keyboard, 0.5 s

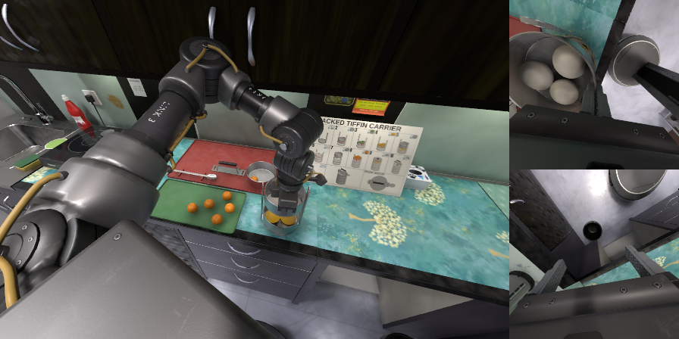R 605 331 -108, 0 100 0, -84 0 54, 110. L 91 492 325, 0 100 0, -14 0 -99, 3. Base. Head 33 44. Camera 658, 0 69 72, 100 0 0

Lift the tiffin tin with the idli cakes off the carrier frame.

L> r66 x3
